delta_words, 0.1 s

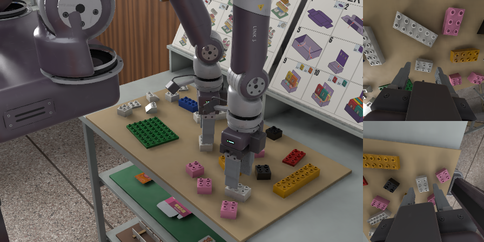R 117 574 768, -2 100 -1, -58 -2 -81, 48. L 59 583 967, 0 100 0, 2 0 -100, 65. Base. Camera 639, 0 50 87, 100 1 0

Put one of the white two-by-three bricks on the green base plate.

R right 1 down 9 tipright 1 L right 0 tipaway 0 B500500500
